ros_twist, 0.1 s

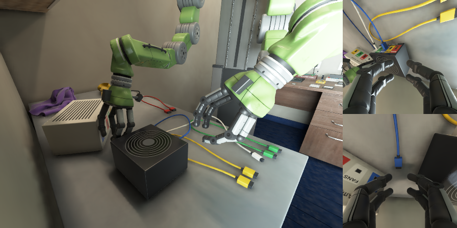R 631 -30 70, 34 6 -94, -17 98 0, 32, tips 19 -24 146, 18 24 147, -18 24 146, -18 -24 147. L 520 234 146, 34 -51 -79, 31 85 -42, 27, tips 19 21 146, 18 -22 146, -18 -21 147, -18 22 147. Base. Camera 785 400 325, -62 -67 -41, -72 69 -2

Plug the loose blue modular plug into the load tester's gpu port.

right_twist: {linear: {x: 0.001, y: -0.001, z: -0.026}, angular: {x: -0.01, y: 0.13, z: 0.01}}
right_gripper: {position: 0.032}
right_thumb: {thumb_x: 0.000, thumb_y: 0.000, thumb_z: 0.000}
right_index: {index_x: 0.000, index_y: 0.000, index_z: 0.000}
right_middle: {middle_x: 0.000, middle_y: 0.000, middle_z: 0.000}
right_ring: {ring_x: 0.000, ring_y: 0.000, ring_z: 0.000}
left_twist: {linear: {x: 0.000, y: 0.000, z: 0.000}, angular: {x: 0.00, y: 0.00, z: 0.00}}
left_gripper: {position: 0.027}
left_thumb: {thumb_x: 0.000, thumb_y: 0.000, thumb_z: 0.000}
left_index: {index_x: 0.000, index_y: 0.000, index_z: 0.000}
left_middle: {middle_x: 0.000, middle_y: 0.000, middle_z: 0.000}
left_ring: {ring_x: 0.000, ring_y: 0.000, ring_z: 0.000}
cmd_vel: {linear: {x: 0.000, y: 0.000}, angular: {z: 0.00}}
